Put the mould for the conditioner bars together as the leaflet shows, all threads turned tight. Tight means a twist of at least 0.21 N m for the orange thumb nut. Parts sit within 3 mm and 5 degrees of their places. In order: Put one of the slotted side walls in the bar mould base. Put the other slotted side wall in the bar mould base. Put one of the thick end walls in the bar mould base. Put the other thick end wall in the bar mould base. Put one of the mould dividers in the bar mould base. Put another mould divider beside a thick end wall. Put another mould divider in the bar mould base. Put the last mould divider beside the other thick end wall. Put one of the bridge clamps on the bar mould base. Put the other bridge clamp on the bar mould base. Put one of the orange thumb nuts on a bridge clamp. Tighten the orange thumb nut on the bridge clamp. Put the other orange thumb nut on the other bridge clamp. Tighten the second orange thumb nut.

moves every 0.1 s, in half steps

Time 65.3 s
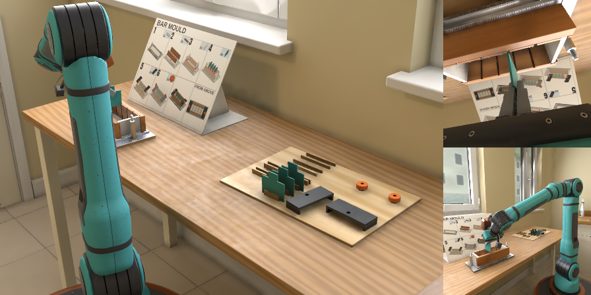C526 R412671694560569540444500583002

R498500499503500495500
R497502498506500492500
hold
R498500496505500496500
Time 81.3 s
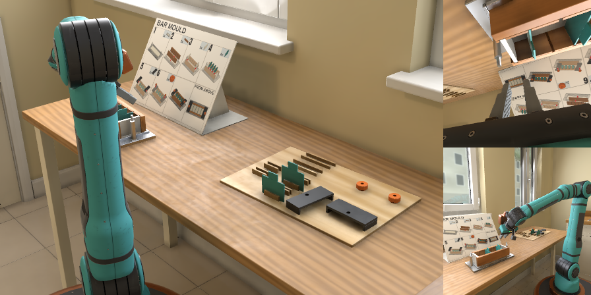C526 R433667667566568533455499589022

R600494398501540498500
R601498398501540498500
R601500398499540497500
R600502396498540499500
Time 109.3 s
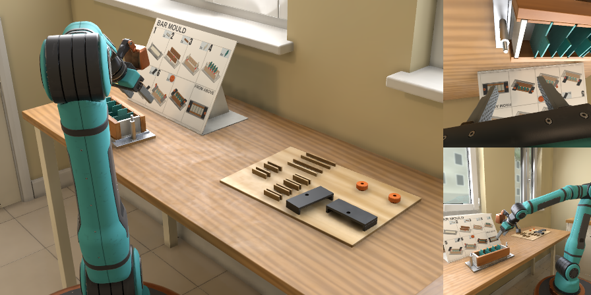C526 R439667671536578551418500558070

R594500408489472508500
R589502410487472506500
R584502415489474505500
R580502418489476504500
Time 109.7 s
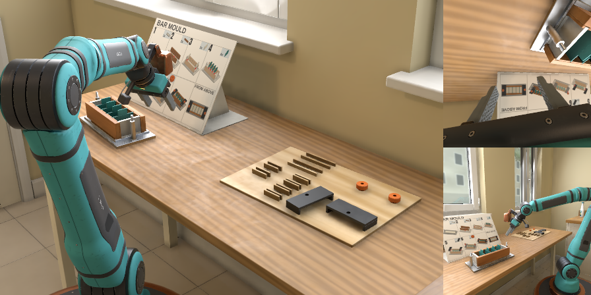C526 R455668655524583551410499543070

R577500423488476504500
R578502425488478503500
R576502427488478503500
R575502427488478502500
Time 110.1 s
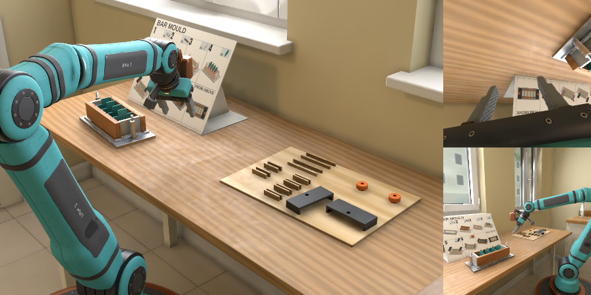C526 R468668642514586548405499531070

R576502425485476501500
R577504422485476500500
R581504421486476502500
R582504418486476501500
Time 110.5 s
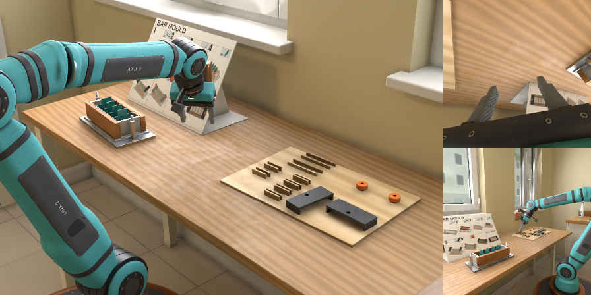C526 R482669629507590544401499516070

R586502415484476501500
R592504410484474500500
R599504407482472500500
R600504403482470499500
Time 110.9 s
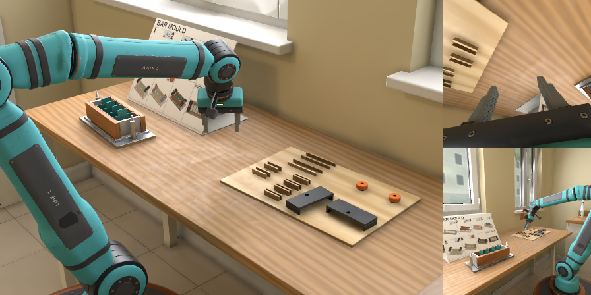C526 R498669613500593537400500500070

R602504401482470498500
R600504400482470498500
R601504401480472497500
R602504401480472496500
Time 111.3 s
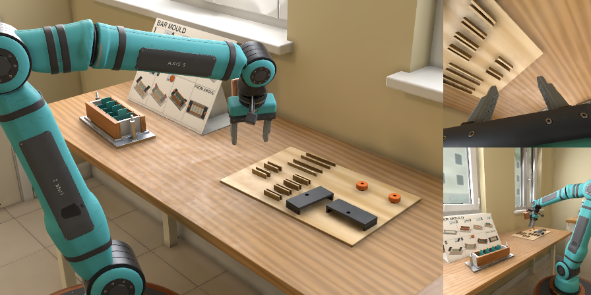C526 R516670596495596528402501482070

R603502401480470497500
R603502400482470496500
R603502402483470496500
R603502401483472495500
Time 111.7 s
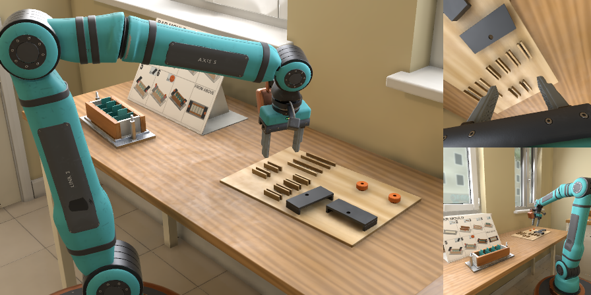C526 R534671579494598519406501465070

R602502402481470493500
R604504401481470493500
R603508402484470493500
R605512403484472492500
